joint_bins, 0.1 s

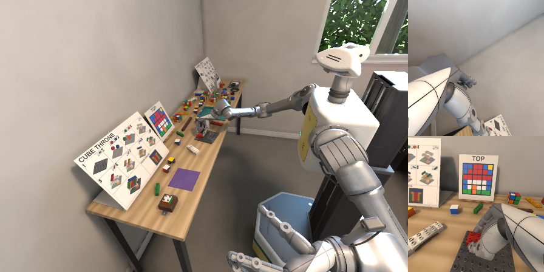R joints 37 42 -37 112 34 -67 79, 691 -146 33, 10 52 -85, 98 -18 1, 13, tips 15 30 133, 17 70 135, 7 49 68, -11 47 60. L joints -37 37 79 128 -93 48 -94, 298 579 328, 93 -36 5, -36 -92 12, 104, tips 9 10 133, 25 -112 135, 6 -113 135, -11 -113 131. Torso joints 547. Base. Camera 300 794 711, 30 -77 -56, -95 -32 -7

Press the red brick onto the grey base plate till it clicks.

128 128 128 129 129 127 128 0 128 128 128 128 128 128 128 128 128 128 128 128 128 128 128 128 128 128 128 255 128 128 128 128 128 128 128 128 128 128 128 128 128 128 128 128
